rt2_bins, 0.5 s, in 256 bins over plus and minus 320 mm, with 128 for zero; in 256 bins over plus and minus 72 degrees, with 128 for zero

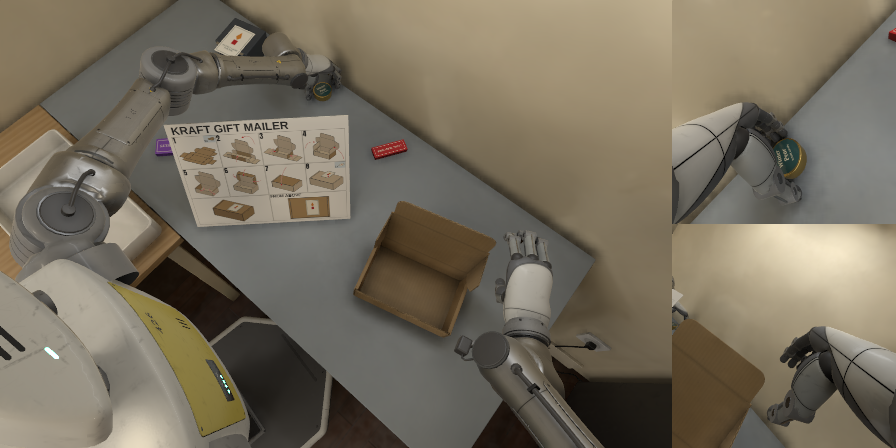R 630 -191 323, 47 33 -82, 67 47 58, 69, tips 12 8 134, 25 93 136, 6 94 135, -11 94 131. L 756 525 17, 0 0 -100, -100 9 0, 79, tips 11 -4 134, 25 -98 136, 6 -98 136, -12 -99 131. Base. Camera 279 -153 1026, 21 28 -93, 78 -63 -2

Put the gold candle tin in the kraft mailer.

0 128 128 128 128 128 128 86 128 128 128 128 128 128 128 128 128 128 128 128 128 128 128 128 128 128 101 129 125 128 128 132 128 128 131 128 128 132 128 128 128 128
